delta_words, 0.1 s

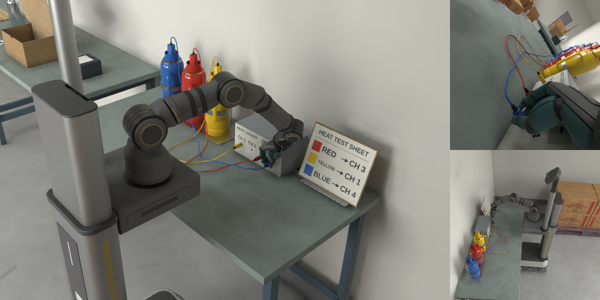R 167 1028 1547, 10 99 11, -72 0 70, 10, tips 17 28 104, 19 52 106, 4 51 105. Base. Camera 1083, 0 53 85, 100 -1 0

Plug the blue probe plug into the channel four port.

R right 1 down 1 away 1 tipaway 0 open 2t500499500i500502500m500502500 B500500500
